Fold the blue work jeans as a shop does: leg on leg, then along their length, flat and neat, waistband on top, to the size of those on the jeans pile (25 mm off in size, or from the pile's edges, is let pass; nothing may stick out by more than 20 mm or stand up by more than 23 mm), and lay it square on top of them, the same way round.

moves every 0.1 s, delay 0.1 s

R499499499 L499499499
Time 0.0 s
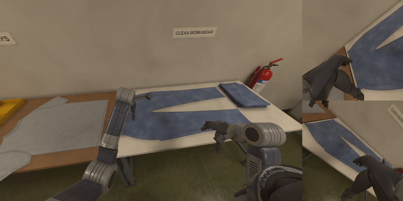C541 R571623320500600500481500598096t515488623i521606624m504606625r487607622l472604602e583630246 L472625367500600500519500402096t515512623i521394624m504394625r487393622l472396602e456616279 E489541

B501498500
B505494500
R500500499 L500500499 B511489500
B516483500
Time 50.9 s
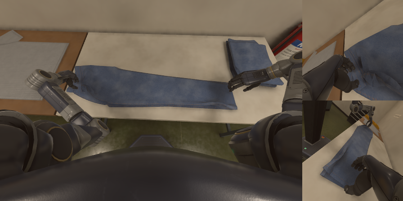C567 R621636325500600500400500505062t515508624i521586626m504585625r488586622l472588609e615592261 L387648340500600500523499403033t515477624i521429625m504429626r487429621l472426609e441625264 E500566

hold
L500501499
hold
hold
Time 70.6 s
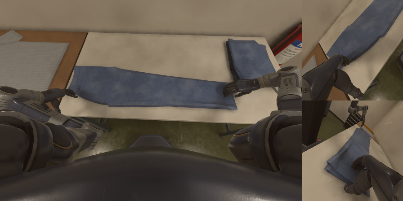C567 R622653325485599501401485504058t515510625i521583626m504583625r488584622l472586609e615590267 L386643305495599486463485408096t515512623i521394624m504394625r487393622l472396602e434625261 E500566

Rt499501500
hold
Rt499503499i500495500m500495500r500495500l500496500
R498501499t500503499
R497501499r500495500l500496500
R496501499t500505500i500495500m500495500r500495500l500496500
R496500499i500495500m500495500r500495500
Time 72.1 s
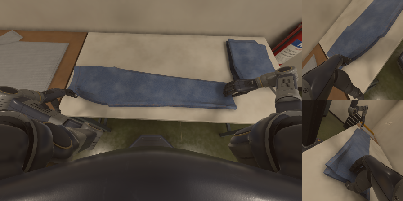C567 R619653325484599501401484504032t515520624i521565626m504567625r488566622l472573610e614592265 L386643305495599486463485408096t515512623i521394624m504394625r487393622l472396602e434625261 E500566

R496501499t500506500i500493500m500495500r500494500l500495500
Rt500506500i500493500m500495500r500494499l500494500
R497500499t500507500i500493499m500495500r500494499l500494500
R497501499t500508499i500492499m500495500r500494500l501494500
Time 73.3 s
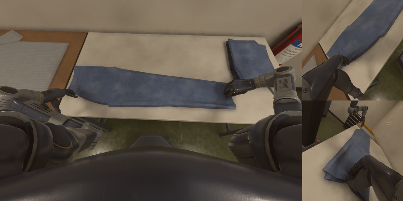C567 R617653325484599501401484504010t515527625i521551626m504552626r488547622l472552610e614593264 L386643305495599486463485408096t515512623i521394624m504394625r487393622l472396602e434625261 E500566

Rt502527492i498488495m501494496
Rt504539484i498481491m501490494
Rt505540481i498478489
Rm501489494
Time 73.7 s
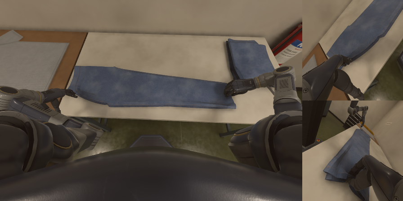C567 R617653325484599501401484504003t514533624i520551626m504551625r488547622l472549609e614593264 L386643305495599486463485408096t515512623i521394624m504394625r487393622l472396602e434625261 E500566

hold
Rt505537482m503488494
R500500499i497477488
R500499499
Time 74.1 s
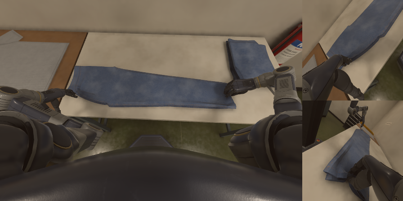C567 R617653325484599501401484504001t515534624i521551626m503551625r488548622l472549609e614593264 L386643305495599486463485408096t515512623i521394624m504394625r487393622l472396602e434625261 E500566

R500499498
R499495498500500499500
R498490498
R497485499500501499500
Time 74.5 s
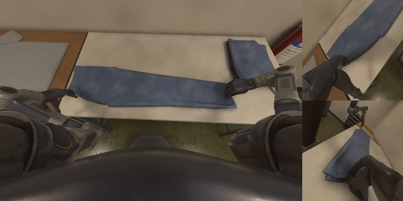C567 R617652325485599501401485504001t516535624i522551626m508551626r488547622l472549609e614593263 L386643305495599486463485408096t515512623i521394624m504394625r487393622l472396602e434625261 E500566

R495481499500501498500
R493479499500500498500
R493478500499500498500
R492478500499500498500
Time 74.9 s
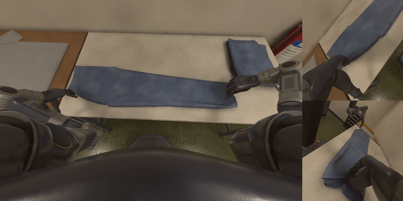C567 R614643325487599501401487505001t516535624i522551626m508551626r488547622l472549609e616593259 L386643305495599486463485408096t515512623i521394624m504394625r487393622l472396602e434625261 E500566

R490479500500500498500
R488479500500500498500e504496495
R487479500500500497500
R486479499500500497500
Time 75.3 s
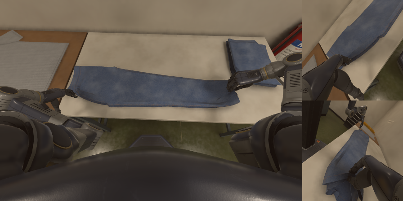C567 R611635325490600500401490505001t516535624i522551626m508551626r488547622l472549609e617592257 L386643305495599485463485408096t515512623i521394624m504394625r487393622l472396602e434625261 E500566

R485479500500500497500e504493497
R483480500500500497500e507488497
R482482500500500497500e506490498
R482484500500500498500
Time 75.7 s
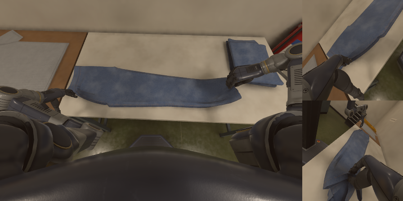C567 R604626325496600500400496505001t516535624i522550626m508551626r488547622l472549609e619589255 L386643305495599486463485408096t515512623i521394624m504394625r487393622l472396602e434625261 E500566

R482485500500500498500
R481486500500500497500
R481488500500500496500
R480490500500500496500
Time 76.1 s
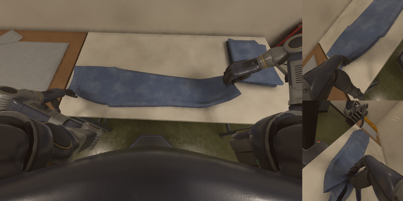C567 R596620326500600500400500505001t516535624i522550626m508551626r488547622l472549609e619587255 L386643305495599486463485408096t515512623i521394624m504394625r487393622l472396602e434625261 E500566

R480490500500500497500
R479490500500500497500e501495506
R478491500500500497500
R478492500500500497500
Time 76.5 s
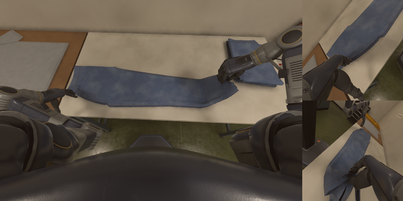C567 R588616326506600500400506505001t516535624i522550626m508551626r488547622l472549609e619586257 L386643305495599486463485408096t515512623i521394624m504394625r487393622l472396602e434625261 E500566

R477492500500500496500
R476493500500500496500
R476494500500500497500
R477495500500500497500e499494513
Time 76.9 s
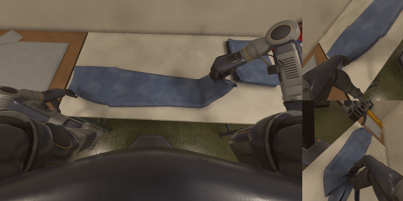C567 R578613327511599499401511505001t516535624i522550626m508551626r488547622l472549609e619585261 L386643305495599486463485408096t515512623i521394624m504394625r487393622l472396602e434625261 E500566

R479496500500500497500
R482497500500500498500
R486498499500500498500
R490499499
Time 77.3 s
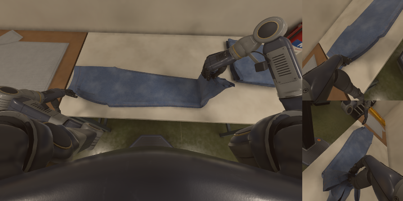C567 R569611327516599499401516505001t516535624i522550626m508551626r488547622l472549609e618584266 L386643305495599486463485408096t515512623i521394624m504394625r487393622l472396602e434625261 E500566

R493499499500500499500
hold
hold
R500500499
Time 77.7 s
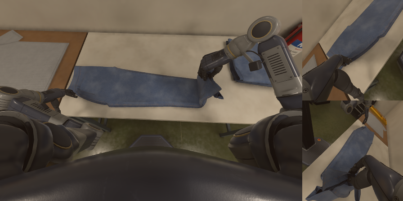C567 R566611327518598499402518505001t516535624i522550626m508551626r488547622l472549609e618583268 L386643305495599486463485408096t515512623i521394624m504394625r487393622l472396602e434625261 E500566

hold
hold
hold
R500499499
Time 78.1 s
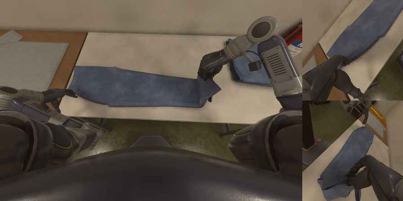C567 R566611327517598499402518505001t516535624i522550626m508551626r488547622l472549609e618584268 L386643305495599486463485408096t515512623i521394624m504394625r487393622l472396602e434625261 E500566

hold
hold
hold
hold
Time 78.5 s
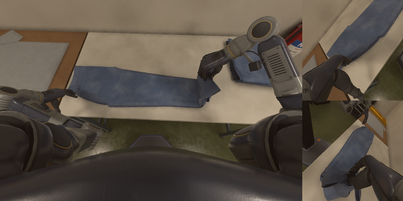C567 R566611327517598499402517505001t516535624i522550626m508551626r488547622l472549609e618584268 L386643305495599486463485408096t515512623i521394624m504394625r487393622l472396602e434625261 E500566

hold
hold
hold
hold
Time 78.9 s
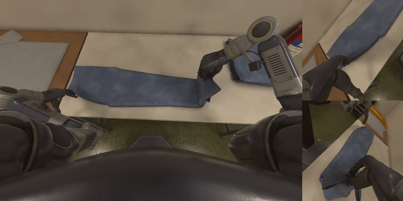C567 R566611327517598499402517505001t516535624i522550626m508551626r488547622l472549609e618584268 L386643305495599486463485408096t515512623i521394624m504394625r487393622l472396602e434625261 E500566

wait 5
R498499499
R495499499500500499500
R491500499
R487500499500499498500
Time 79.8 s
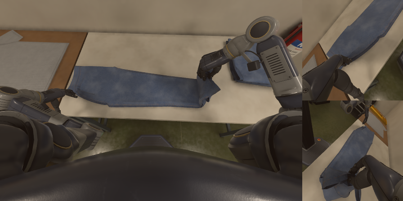C567 R564611327518598499402518505001t516535624i522550626m508551626r488547622l472549609e617583269 L386643305495599486463485408096t515512623i521394624m504394625r487393622l472396602e434625261 E500566

R483501499500499498500
R480502500500500498500
R477503500500500497500e495496515
R475504499500500497500e494495517
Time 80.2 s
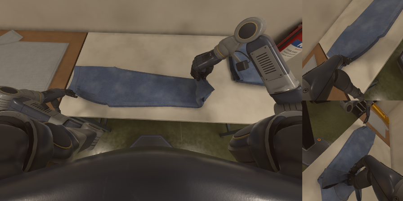C567 R557612328521598499402521504001t516535624i522550626m508551626r488547622l472549609e616583273 L386643305495599486463485408096t515512623i521394624m504394625r487393622l472396602e434625261 E500566

R476505499500500497500
R477506500501500497500
R477506500500500497500
R477507499500500497500
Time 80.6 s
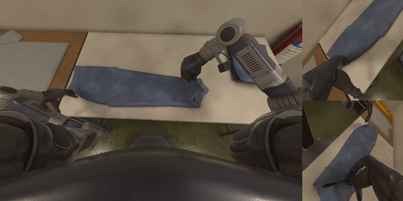C567 R547615328526596499404526504001t516535624i522550626m508551626r488547622l472549609e613582281 L386643305495599486463485408096t515512623i521394624m504394625r487393622l472396602e434625261 E500566

R478507500500500497500
R479508499500499497500
R479509499500500497500
R479509500501500497500e487497516
